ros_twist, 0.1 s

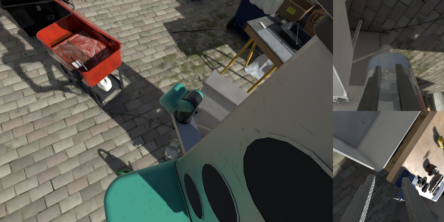R -100 -423 593, -36 -56 -75, -21 -73 65, 44. L 201 -76 453, 40 -36 -84, 66 75 -1, 22. Base. Camera 28 171 1730, 38 -24 -90, -28 -95 13

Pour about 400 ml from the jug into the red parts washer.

right_twist: {linear: {x: 0.000, y: 0.000, z: 0.000}, angular: {x: 0.00, y: 0.00, z: 0.00}}
right_gripper: {position: 0.044}
left_twist: {linear: {x: 0.000, y: 0.000, z: 0.000}, angular: {x: 0.00, y: 0.00, z: 0.00}}
left_gripper: {position: 0.000}
cmd_vel: {linear: {x: 0.161, y: 0.281}, angular: {z: -0.17}}
